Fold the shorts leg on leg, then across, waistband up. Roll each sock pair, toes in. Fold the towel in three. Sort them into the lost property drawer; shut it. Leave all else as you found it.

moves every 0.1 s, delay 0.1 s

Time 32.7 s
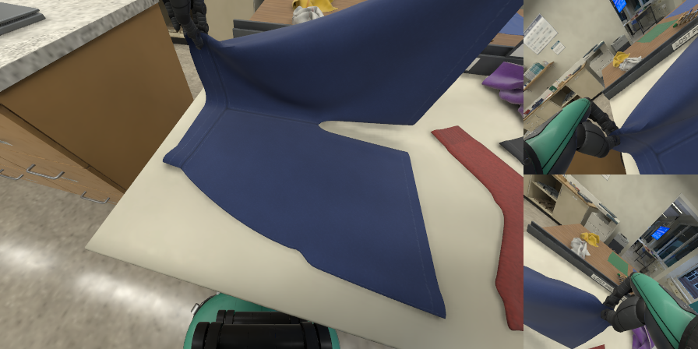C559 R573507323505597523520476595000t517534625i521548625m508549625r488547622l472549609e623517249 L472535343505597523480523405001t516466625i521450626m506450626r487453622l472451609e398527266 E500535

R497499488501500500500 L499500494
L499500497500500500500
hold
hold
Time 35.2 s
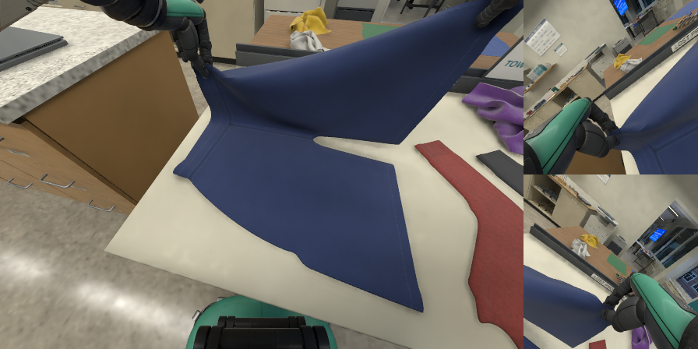C556 R572519324505597525520474595000t517534625i521548625m508549625r488547622l472549609e626522246 L471547346505597525480526405001t516466625i522450626m506450626r487453622l472451609e395532265 E500535

Re503481486 Le500483490
Re502481486 Le500483490
Re502479486 Le501482490
R501500499e502478486 L500501499e501481491
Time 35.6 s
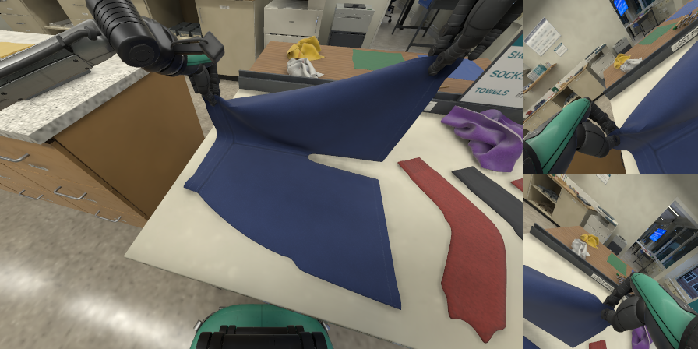C553 R571530329505597525520474595000t517534625i521548625m508549625r488547622l472549609e627527247 L471558351505597525480526405001t516466625i522450626m506450626r487453622l472451609e395537267 E500535

Re502480488 Le501482492
R500500499e501482490 L500500499e502484493
Re501483492 Le502485493
R500499499e500485493 Le502487494
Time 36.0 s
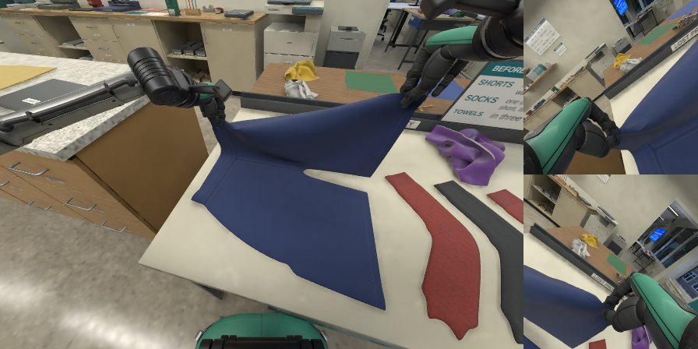C550 R571542334505597525520474595000t517534625i521548625m508549625r488547622l472549609e627530248 L471570357505597525480526405001t516466625i522450626m506450626r487453622l472451609e396542269 E500535

R500499499e500488495 L500499499
Re500493497
R500498500
hold
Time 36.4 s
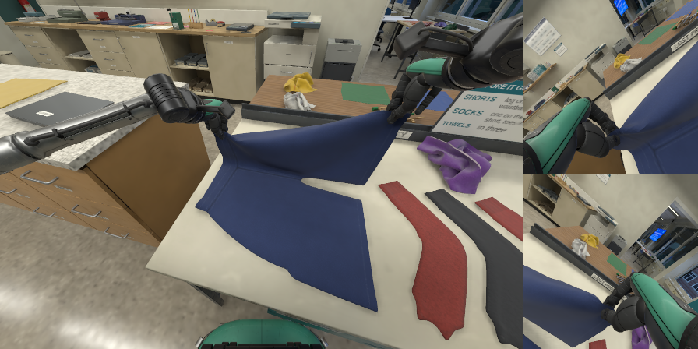C548 R571548337505597525520474595000t517534625i521548625m508549625r488547622l472549609e628531248 L470576359505597525480526405001t516466625i522450626m506450626r487453622l472451609e397543270 E500535

hold
hold
hold
hold
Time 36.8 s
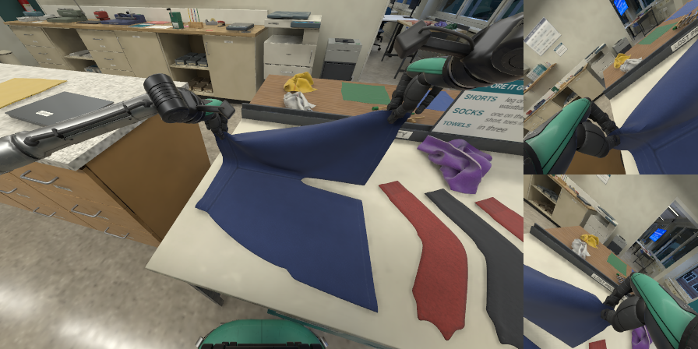C548 R571547337505597525520474595000t517534625i521548625m508549625r488547622l472549609e628531248 L471576359505597525480526405001t516466625i522450626m506450626r487453622l472451609e397543270 E500535

hold
R500499500 L499499500
R500499501 L499499501 B499500500
R500499503 L499499502 B498501499
R499499504 L499499503 B497501498
R498499505500499500500 L498498503 B495501497
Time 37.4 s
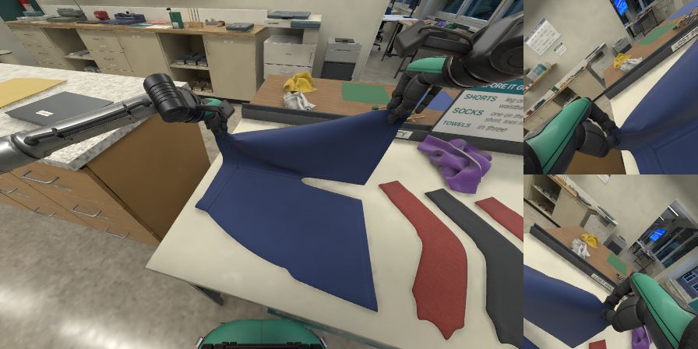C548 R571547338505597525520474595000t517534625i521549625m508549625r488547622l472549609e627531249 L470576360505597525480526405001t516466625i522450626m506450626r487453622l472451609e397543270 E500535

R498499506 L497499504501499500500 B494501497
R499499507 L498498505 B493502497
R498498509 L497499506500499500500 B492502496
R497499511500499500500 L496499508500499500500 B491502495
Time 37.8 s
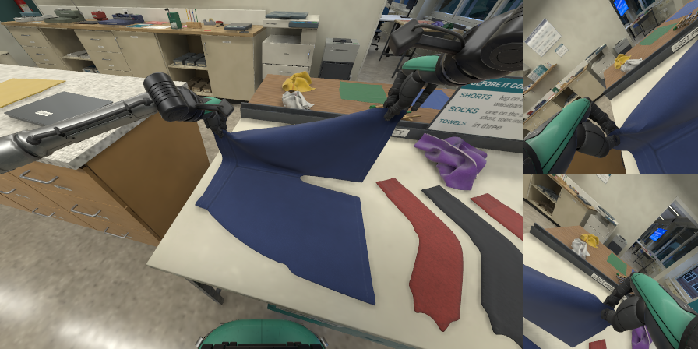C548 R570547341504597525519474595000t517534625i521549625m508549625r488547622l472549609e626531251 L469576362505596526481526405001t516466625i522450626m506450626r487453622l472451609e397543271 E500535

R498499511 L496499508 B490502495
R498499512501498500500 L497499509500499500500 B489503494
R497499513 L496499509500498500500 B488503494
R496498515500499500500 L495498509 B488503493
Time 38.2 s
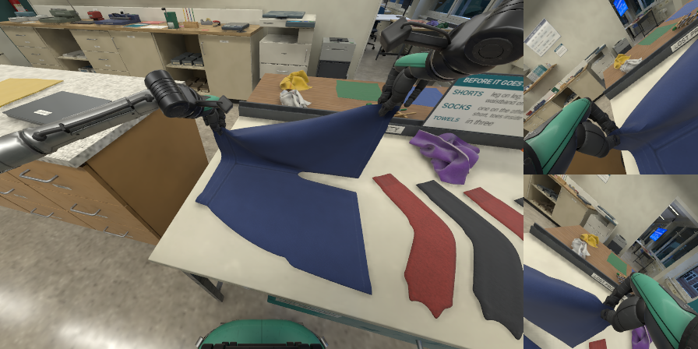C548 R569547346504597525517474595000t517534625i521549625m508549625r488547622l472549609e624531254 L468576366505597525483526405001t516466625i522450626m506450626r487453622l472451609e399543272 E500535

R495499516500498500500 L494499511 B487503493
R496499517 L495499512500499500500 B486503492
R496499517501499500500 L494499512500498500500 B485503492
R495499517501498500500e492496512 L493499512501498500500e504496504 B485504492
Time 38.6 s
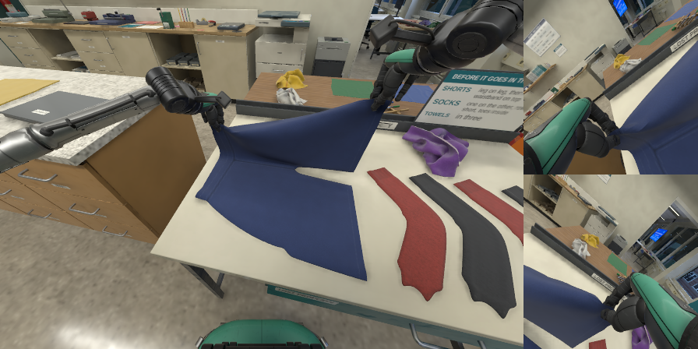C548 R567547353504597525515475596000t517534625i521549625m508549625r488547622l472549609e621531259 L465576370504597525484526405001t516466625i522450626m506450626r487453622l472451609e400543273 E500535

R495499518 L493499512501498500500 B484504492
R494498519500498500500 L493499513500498500500 B483504492
R494500520500498500500 L493500513500498500500 B483504491
R495500520 L493498514501498500500 B483504491
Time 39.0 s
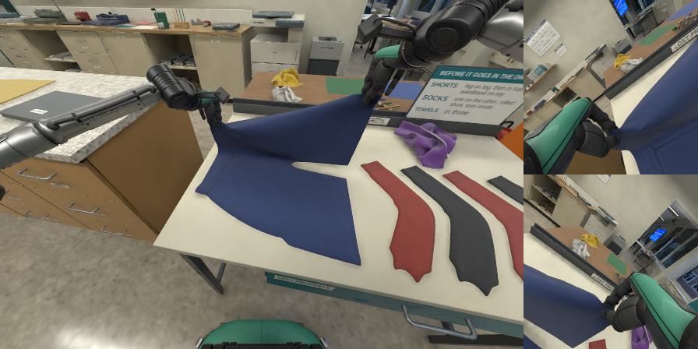C548 R565547361503597525513475596000t517534625i521549625m508549625r488547622l472549609e617530265 L463576376504597525487526404001t516466625i522450626m506450626r487453622l472451609e402543275 E500535

R495499520501499500500 L493499514501498500500 B483504491
R494499520501498500500 L493499514500498500500 B483504491
R494498520501498500500 L492499514500498500500 B483505490
R493499521500498500500 L492499514500498501500 B482504491
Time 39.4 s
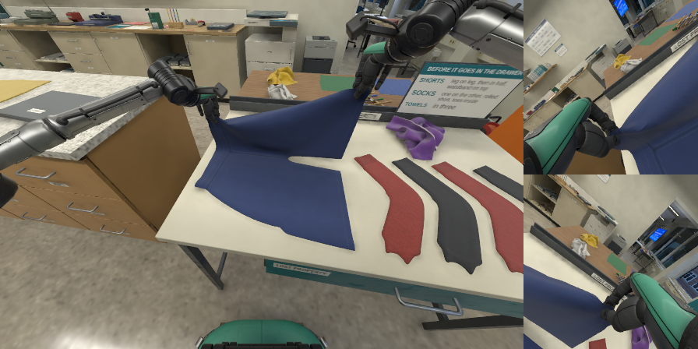C548 R562547370502597526510474596000t517534625i521549625m508549625r488547622l472549609e613530271 L459576382503597526490526404001t516466625i522450626m506450626r487453622l472451609e405543277 E500535

R493499520500498500500 L492499513501498500500 B482504491
R493499519501498500500 L492499513501498500500 B483504491
R494499519501498500500 L493499513500498500500 B483505490
R493499520 L492499514500498500500 B483504491
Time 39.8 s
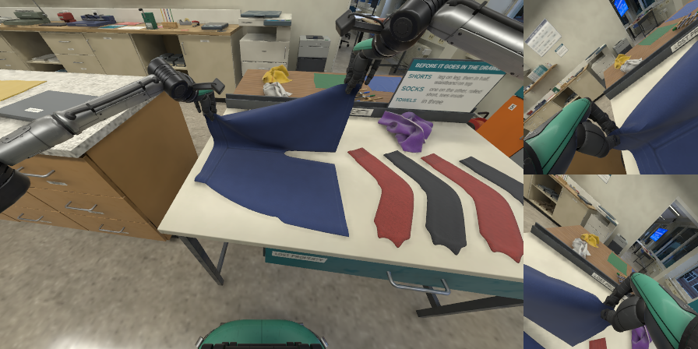C548 R559547377502597525508475596000t517534625i521549625m508549625r488547622l472549609e608530276 L456576387502597526492526404001t516466625i522450626m506450626r487453622l472451609e407543279 E500535

R493499519500498500500e486496511 L492499513501498500500 B483504492
R493499518e486495510 L492499512501498500500 B484504492
R494499517501499500500 L493499511500498501500 B485504492
R494499516501499500500 L493499511 B486503492
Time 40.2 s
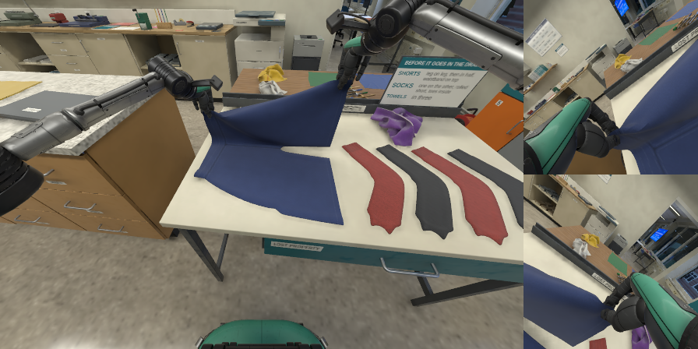C548 R556548386501597525505475597000t517534625i521549625m508549625r488547622l472549609e600529282 L453576393502597526495526404001t516466625i522450626m506450626r487453622l472451609e411542282 E500535

R494500516501498500500 L493500511500498500500 B486503492
R495500516 L494500510 B486503493
R495499514500499500500 L494499509501498500500 B487503494
R494498512500499500500 L494498508 B488503494
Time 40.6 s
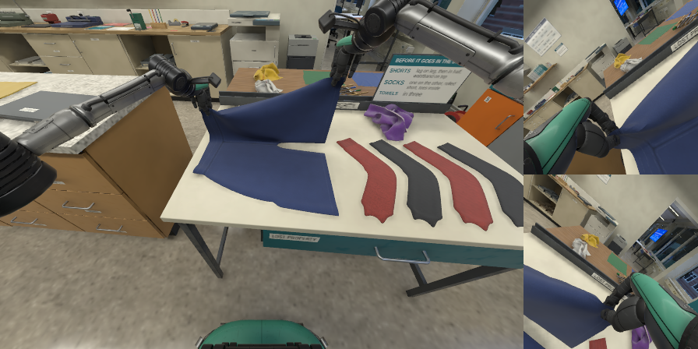C548 R553548393500597526503474597000t517534625i521549625m508549625r488547622l472549609e594529285 L450576397501597526497526403001t516466625i522450626m506450626r487453622l472451609e414542283 E500535

R495498512 L494499508 B489503494
R496500511501499500500 L495500508500499500500 B490502495
R496499510 L496499507 B492502495
R497500508500499500500 L496499506 B493502495
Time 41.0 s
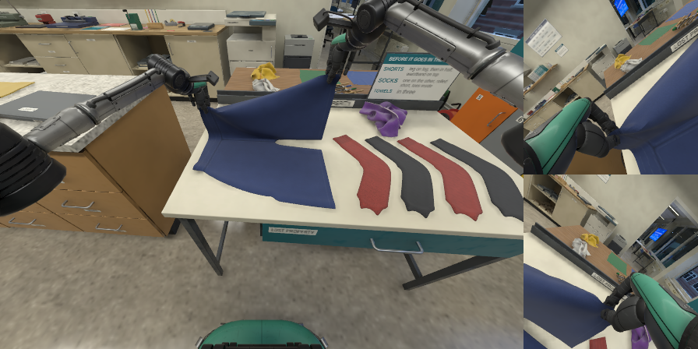C548 R551548398500597526502474597000t517534625i521549625m508549625r488547622l472549609e589529288 L448576401501597526498526403001t516466625i522450626m506450626r487453622l472451609e418542285 E500535

R497499507500499500500 L496499505500499501500 B493502496
R496499506 L497500504 B494501497
R498498504 L498499502501499500500 B495501498
R499499504 L499499502
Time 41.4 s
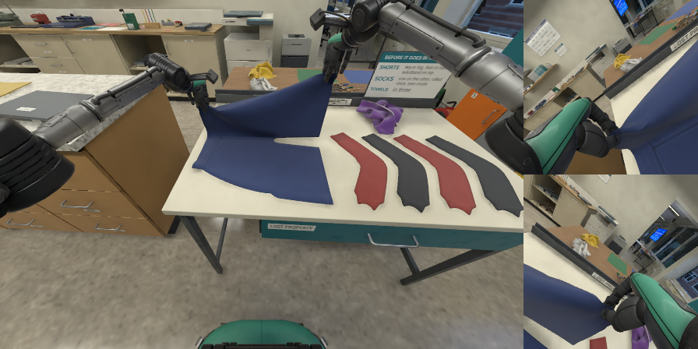C548 R549548401500597526501474597000t517534625i521549625m508549625r488547622l472549609e586528290 L446576403500597526499526403001t516466625i522450626m506450626r487453622l472451609e419542286 E500535

L498500502 B498501499
hold
R500499500
hold
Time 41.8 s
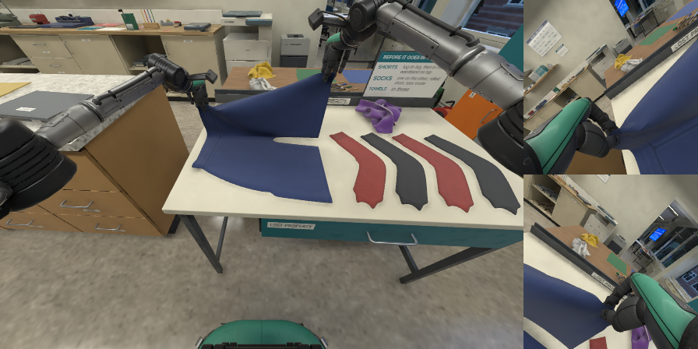C548 R549548402500597526501474597000t517534625i521549625m508549625r488547622l472549609e585528290 L446576403500596526499526404001t516466625i522450626m506450626r487453622l472451609e420542286 E500535

hold
hold
hold
hold
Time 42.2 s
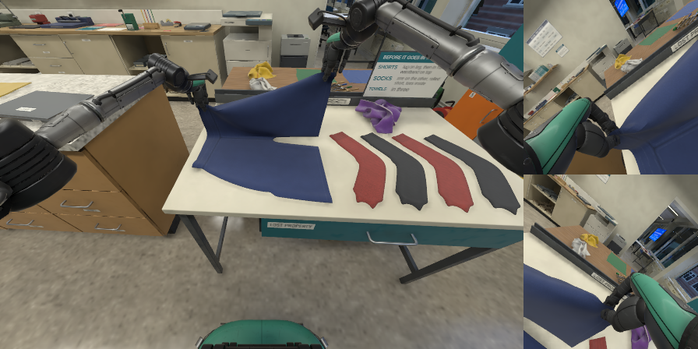C548 R549548402500597526501474597000t517534625i521549625m508549625r488547622l472549609e584528290 L446576403500596526499526404001t516466625i522450626m506450626r487453622l472451609e419542286 E500535

hold
hold
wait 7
R500499496 L500499498
R499499491501500500500 L500500495501500500500
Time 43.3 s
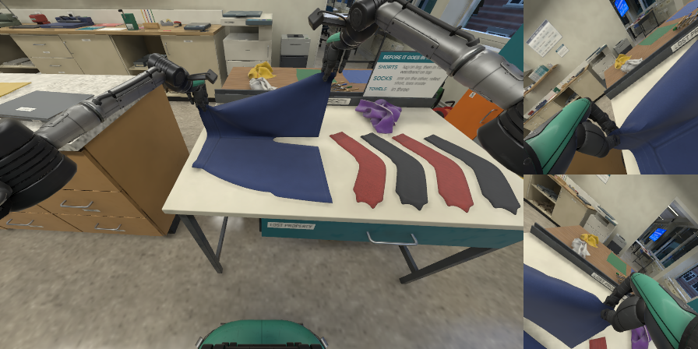C548 R549548402500597526501474597000t517534625i521549625m508549625r488547622l472549609e585528290 L446576403500596526499526404001t516466625i522450626m506450626r487453622l472451609e419542286 E500535

R499500485502500500500 L499500492502500500500
R499501480502500500500 L499501490502500500500
R499502476502501500500 L500501489502501500500
R498503474503501500500 L500502487503501500500
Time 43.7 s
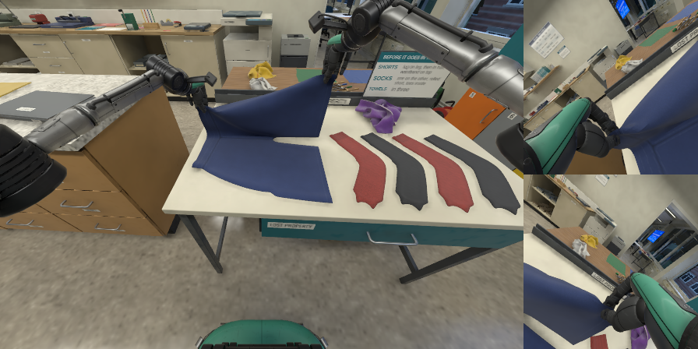C548 R549548395500596528501472596000t517535625i521549625m508549625r488547622l472549609e594530286 L446577400500596529499529404001t516466625i522450626m506450626r487453622l472451609e414543283 E500535

R498505473503500500500 L499503487503501500500
R498505473503500500500 L499504487503501500500
R498506474502500500500 L499504487503500499500
R498507475502501500500e517502487 L499504487503500499500
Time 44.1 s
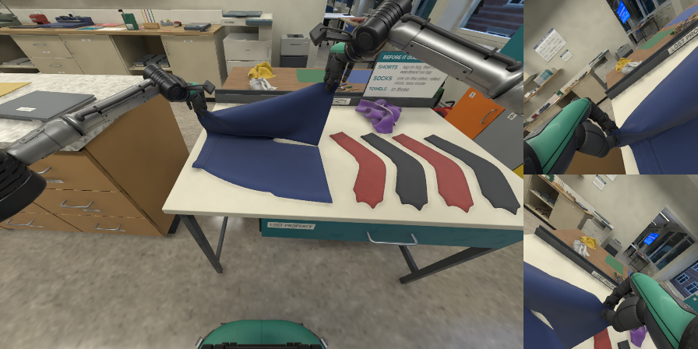C548 R548550385500594533502467594000t517535625i521549625m508550625r488547622l472549609e603533281 L446578395500594533498533406001t516466625i522449626m506450626r487453622l472451609e407545279 E500535

R498507476503501500500e516501486 L499505488502501500500
R498508477503500500500 L500504488502501500500
R498508477502500500500 L500504488503501500500
R498510477502500499500 L500506487503500500500
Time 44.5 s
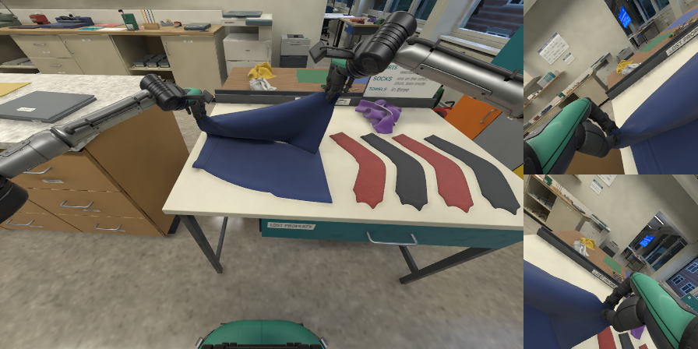C548 R548554375501593537503463593000t517535625i521549625m508550626r488547622l472549609e609535275 L446580391501593537498537407001t516466625i522449626m506450626r487453622l472451609e403548275 E500535

R498509478503500499500 L499506489503500500500
R499511479503500500500 L499507489503500499500
R499514479502500500500 L499508488
R499515479502500500500 L499508487502500500500
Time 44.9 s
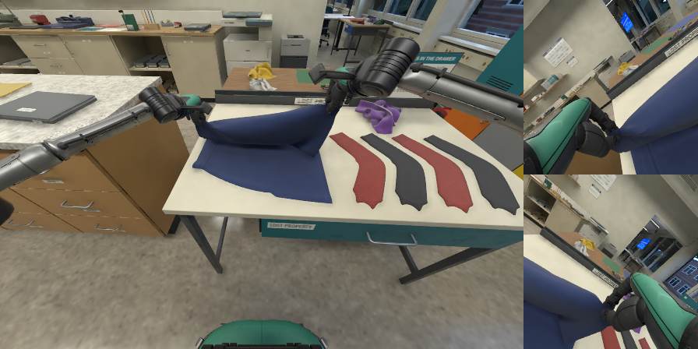C548 R547558366501591541503459591000t517535625i521549625m508550626r488547622l472549609e614537270 L446583386501591541498541409001t516466625i522449626m506450626r487453622l472451609e399550271 E500535

R499517480502500500500 L499509488503500500500
R499518480503500500500 L499510489503500500500
R498519481503500500500 L500510489503500500500
R499520481502500500500 L500510490503500500500e493503492
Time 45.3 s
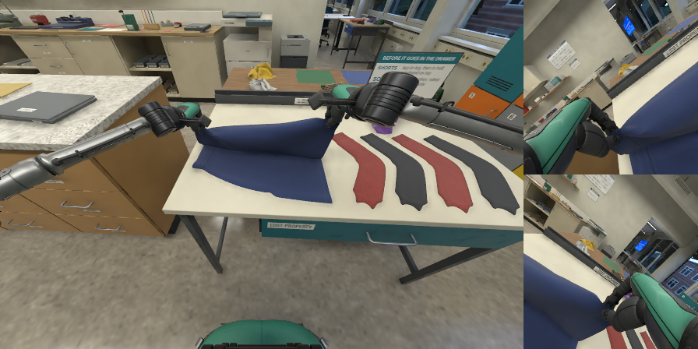C548 R547566358501589545503455589000t517535625i521549625m508550626r488547622l472549609e618541266 L445587381501590544498544410001t516466625i522449626m506450626r487453622l472451609e396553267 E500535

R499521482502500499500e506505491 L499512490503500500500
R499521483502500499500e506504491 L499511491503500500500
R499520484503500500500e505505491 L499511491503500500500
R499521485503500500500 L500510493
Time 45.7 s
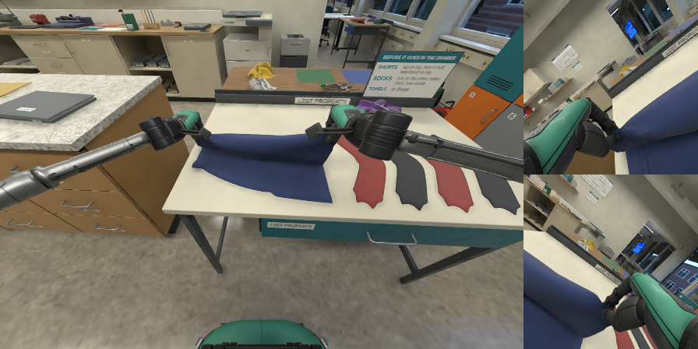C548 R547573352502588548503452588000t517535625i521549625m508550626r488547622l472549609e620542263 L445591378501588548498548412001t516465625i522449626m506450626r487453622l472451609e394554264 E500535

R499521486 L500509493502501499500
R500521487502500500500 L500509494503501499500
R499521488503500500500 L499509495
R499522488 L500509495502500500500
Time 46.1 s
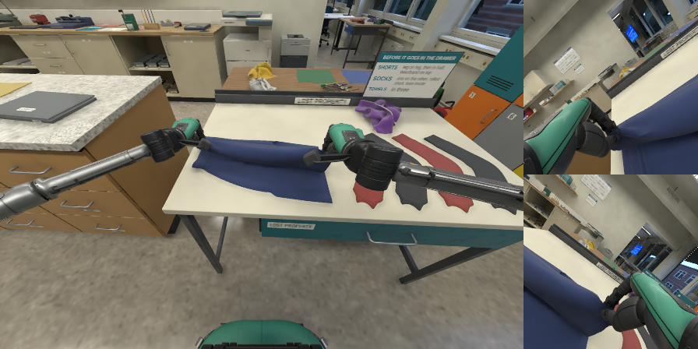C548 R547582346501586551503449586000t517535625i521549625m508550626r488547622l472549609e621545260 L445595375502586551497551414001t516465625i522449626m506450626r487453622l472451609e392556261 E500535

R500523489502501500500 L500509495503500500500
R500523489503501500500 L500510496503501500500
R499524489 L499510496502501500500
R499524490502500499500 L499509497502500500500
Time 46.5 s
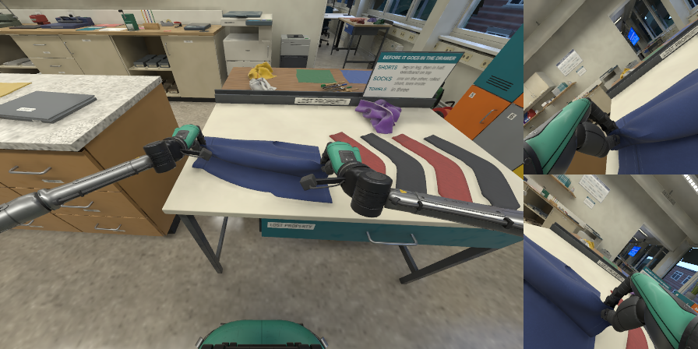C548 R547591342502584554504446584000t517535625i521549625m508550626r488547622l472549609e622550258 L445599374502584554497554416001t516465625i522449626m506450626r487453622l472451609e392559259 E500535

R500523492502501499500e498507501 L500508497503500500500
R500520494502501500500 L500507498
R500514496502500500500 L500505499
R500510496 L499504500501500500500
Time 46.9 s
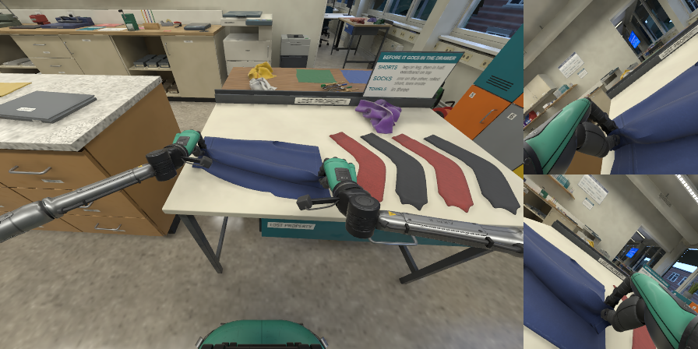C548 R546601338503582557504443582000t517535625i521549625m508550626r488547622l472549609e621553257 L445602372502582557496557418001t516465625i522449626m506450626r487453622l472451609e392562258 E500535

R500505498
hold
R500500500
hold
R500499500 L500499500
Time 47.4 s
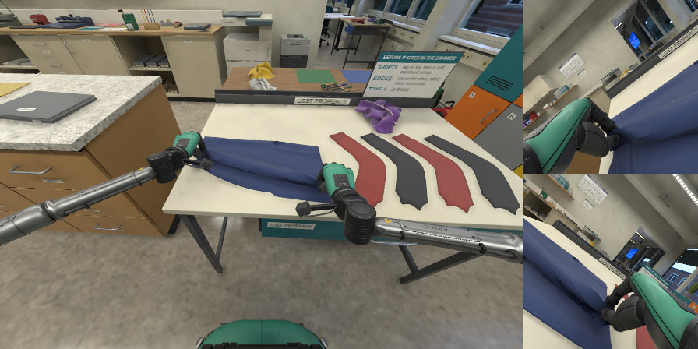C548 R546603338502582557504443582000t517535625i521549625m508550626r488547622l472549609e621554257 L445603372502582557496557418001t516465625i522449626m506450626r487453622l472451609e392562258 E500535

R501495502 L500497501
R501490505 L500496502
R501484508499500500500 L500493503499500500500
R501479511498500500500 L500491504498500500500
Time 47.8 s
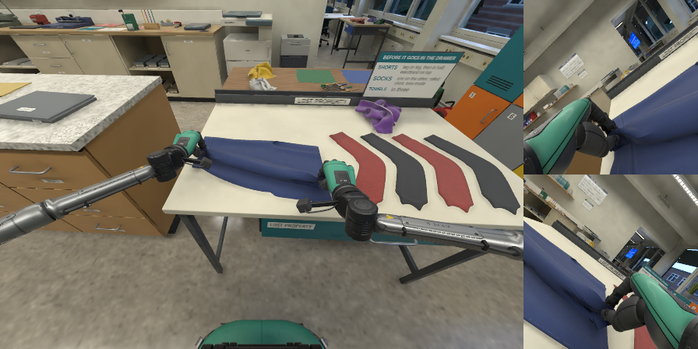C548 R547600340503582557504443582000t517535625i521549625m508550626r488547622l472549609e621553258 L445602373502582557496557418001t516465625i522449626m506450626r487453622l472451609e392562258 E500535

R502475514497500500500 L500489505498500500500
R502472516 L501489506498500500500
R502471518498499500500 L501488507497499500500
R502472519497499500500e499486507 L501487509497499500500
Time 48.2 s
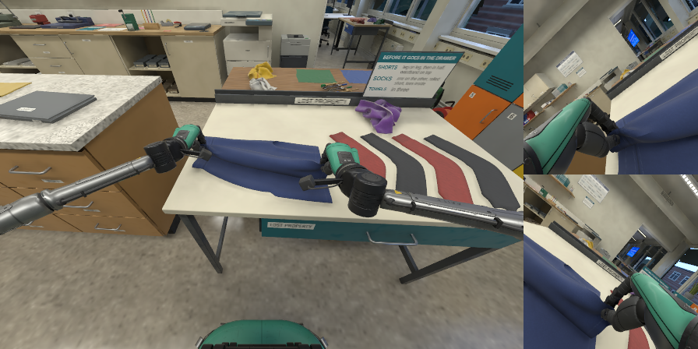C548 R547589346502584554503446584000t517535625i521549625m508550626r488547622l472549609e621549259 L445597376502584554497554416001t516465625i522449626m506450626r487453622l472451609e393559261 E500535

R502473519497500500500 L500488509497499500500
R502473519498500500500 L500488509
R502474520498500501500 L500488509498500500500
R502474521497499501500 L501488510498500500500e504489510
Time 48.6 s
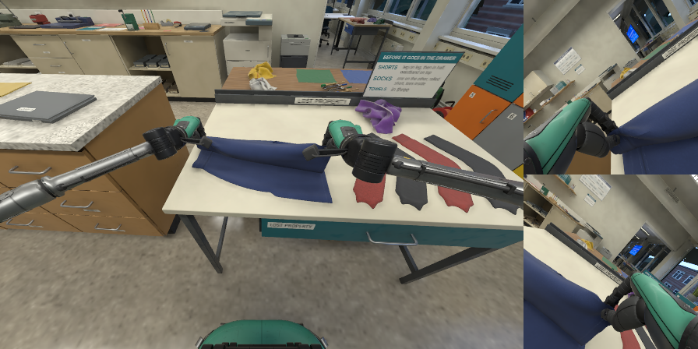C548 R548578354502586550503450586000t517535625i521549625m508550626r488547622l472549609e619544263 L445593379502586551497551414001t516465625i522449626m506450626r487453622l472451609e395556264 E500535

R502475522 L501488510497500501500e505489510
R502477522498500500500 L500488510497499501500e506491509
R502477522498500500500 L501488511497499500500
R502478523497500500500 L501489511
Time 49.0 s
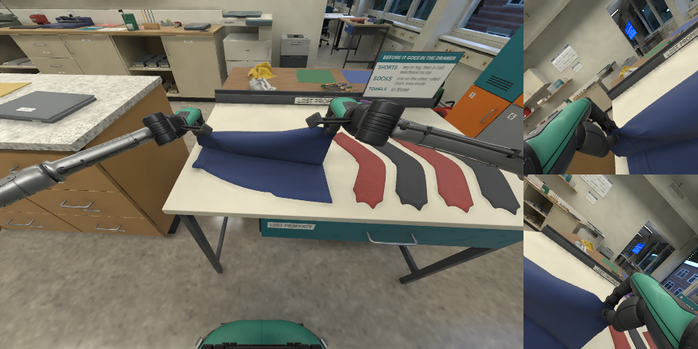C548 R548570362502588547503453588000t517535625i521549625m508550626r488547622l472549609e617542266 L445589383501588547497547412001t516465625i522449626m506450626r488453622l472451609e396553267 E500535

R502480524497499500500 L501489512497500500500
R502480525497499500500 L500489513497500500500
R503480525497500500500 L501488514497499500500
R502480526497500500500e487488515 L501489514497499500500
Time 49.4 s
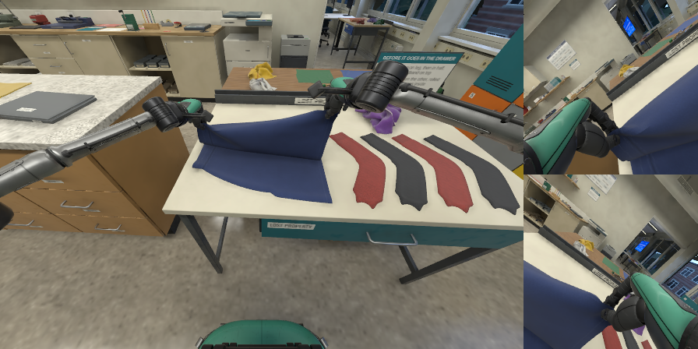C548 R549561374501591542502458591000t517535625i521549625m508550626r488547622l472549609e611538273 L446585389501590543498543410001t516465625i522449626m506450626r488453622l472451609e401550273 E500535

R502481527497500500500 L501489514497499501500
R502482528497500501500 L500490515497500501500
R502482528498499501500 L501489516497500500500
R502484528498499500500 L501490517497499500500
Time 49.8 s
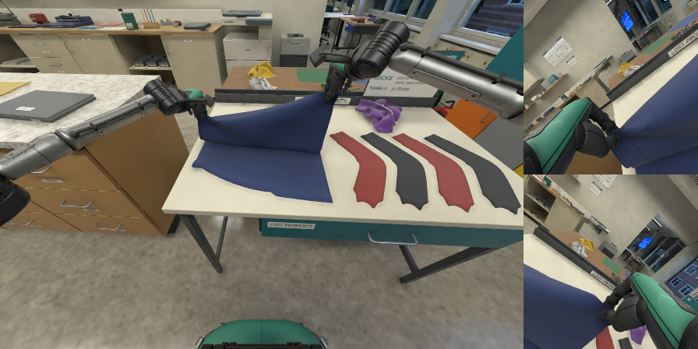C548 R549553385501593538502462593000t517535625i521549625m508550626r488547622l472549609e604533280 L446580395501592539498539408001t516465625i522449626m506450626r488453622l472451609e406546278 E500535

R503486526498500500500 L501491515497499500500
R502488524498500500500 L501492514
R501491518498500500500 L500494510499500500500
R501493512 L500495507499500501500e509493506
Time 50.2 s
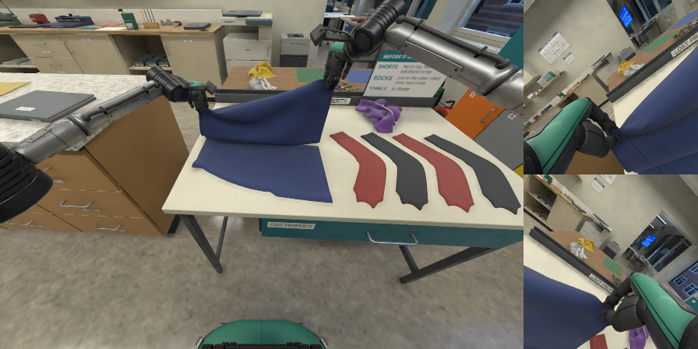C548 R549549394501594535501465594000t517535625i521549625m508550626r488547622l472549609e598531284 L446578400501593536499536407001t516465625i522449626m506450626r488453622l472451609e411545281 E500535

R501496506 L500496503
hold
hold
hold
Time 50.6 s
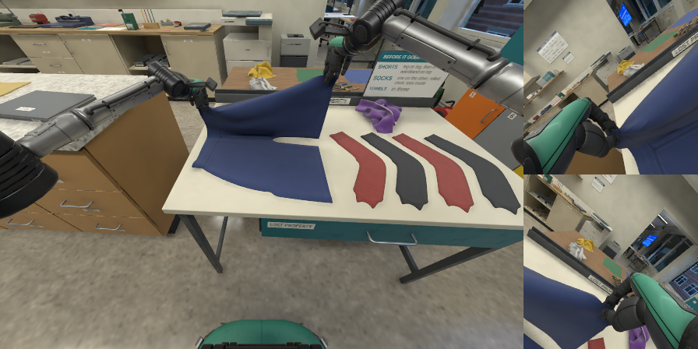C548 R550548396501594534501466594000t517535625i521549625m508550626r488547622l472549609e594530286 L446577401500594535498535406001t516466625i522449626m506450626r488453622l472451609e413543283 E500535

hold
hold
hold
hold
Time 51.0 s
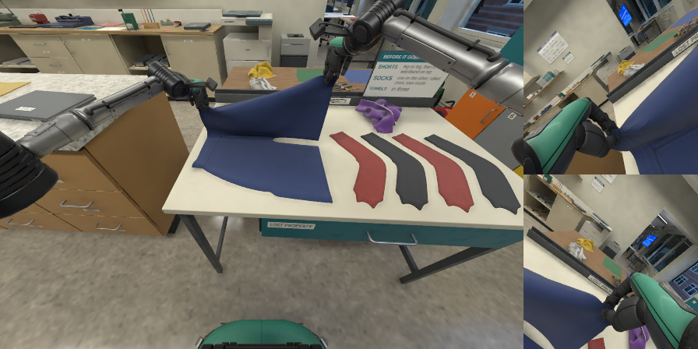C548 R550548396501594534501466594000t517535625i521549625m508550626r488547622l472549609e594530286 L446577401500594535498535406001t516466625i522449626m506450626r488453622l472451609e413543283 E500535

hold
hold
hold
hold
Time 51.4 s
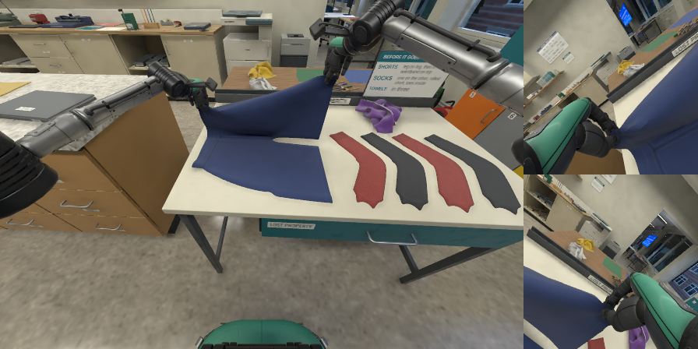C548 R550548396501594534501466594000t517535625i521549625m508550626r488547622l472549609e594530286 L446577401500594535498535406001t516466625i522449626m506450626r488453622l472451609e413543283 E500535

hold
hold
hold
hold
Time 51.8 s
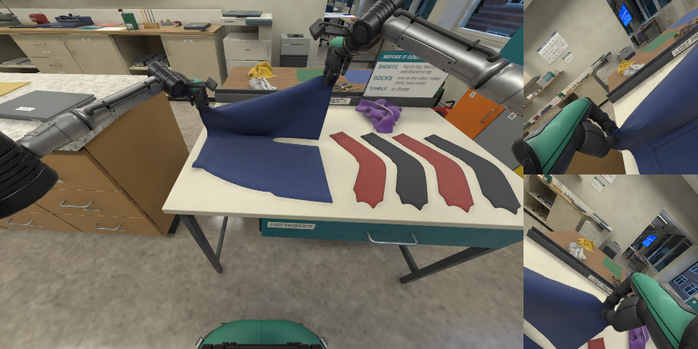C548 R550548396501594534501466594000t517535625i521549625m508550626r488547622l472549609e594530286 L446577401500594535498535406001t516466625i522449626m506450626r488453622l472451609e413543283 E500535

hold
hold
R500502498 L500500499
R501504496 L500502498
R501508494 L500503497
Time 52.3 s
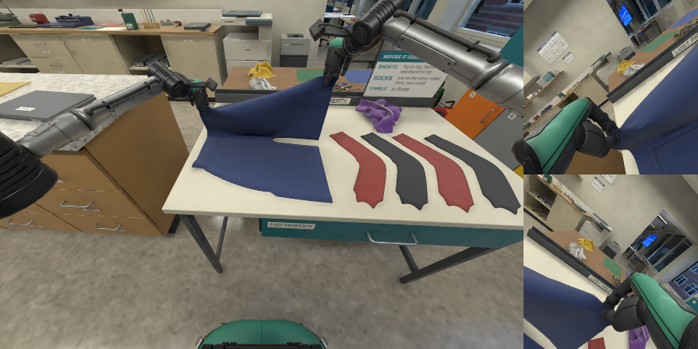C548 R550549396501594534501466594000t517535625i521549625m508550626r488547622l472549609e595531286 L446577401500594535499535406001t516466625i522449626m506450626r488453622l472451609e413543283 E500535

R501510492 L500504495499499499500
R501514489e511503493 L500505494
R501515487 L499507493
R500514486 L499507492501500500500
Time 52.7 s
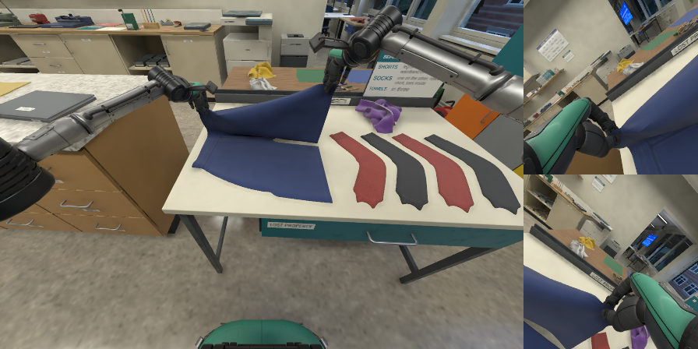C548 R550554392501594535501465594000t517535625i521549625m508550626r488547622l472549609e599533283 L446579399501594534500534406001t516466625i522449626m506450626r488453622l472451609e411544282 E500535

R499514485501499500500 L500508492
R499513484 L499507492501500500500
R500513483501500500500 L500507491501500500500
R499511483502501500500 L499505490502501500500
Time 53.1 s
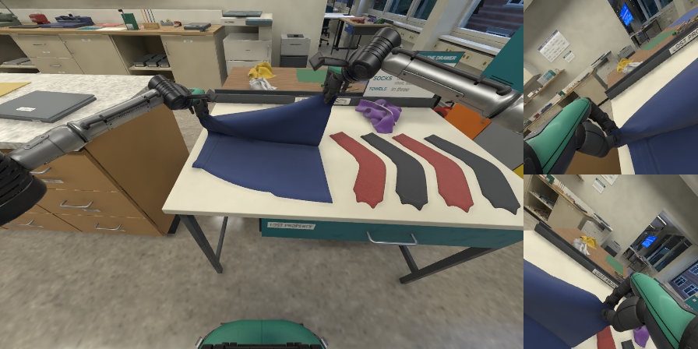C548 R550560386501593536501464593000t517535625i521549625m508550626r488547622l472549609e604536280 L446583396501593536500536407001t516466625i522449626m506450626r488453622l472451609e408546279 E500535

R499510482 L499505490502501500500
R499510481502500500500 L499505489502501500500
R499509481502500500500 L500505489502501500500
R498510481502501500500 L499504489502501500500
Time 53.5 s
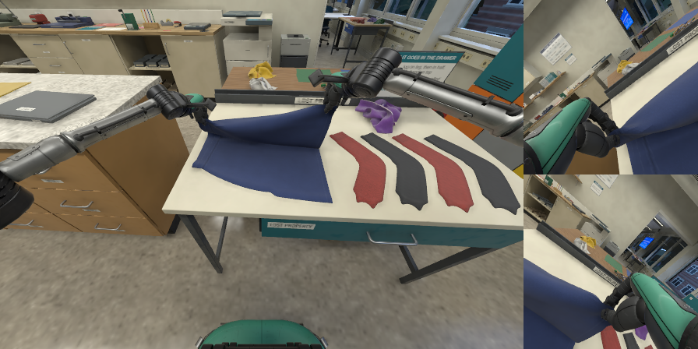C548 R550565378501592539502461592000t517535625i521549625m508550626r488547622l472549609e609538275 L446585392501592539498539408001t516465625i522449626m506450626r488453622l472451609e404548276 E500535

R498510482 L499505489502501500500
R499511482501500500500 L499506490502500500500
R499511482502500500500e509502490 L500506491502500499500
R499511482502500500500e508502490 L500506491502500499500
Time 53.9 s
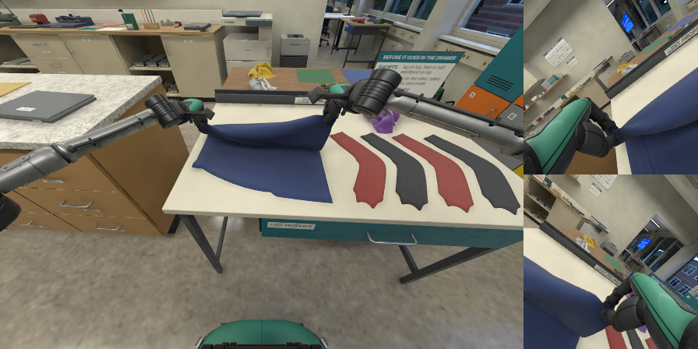C548 R549569371501591542503458591000t517535625i521549625m508550626r488547622l472549609e613540271 L446587388501591542498542409001t516465625i522449626m506450626r488453622l472451609e401550272 E500535

R499511482502500500500e508503490 L499506491502500500500
R499512483502500500500 L499506492502500500500
R499513483502500500500 L499508492502500500500
R498512484502500500500 L500506493502500500500
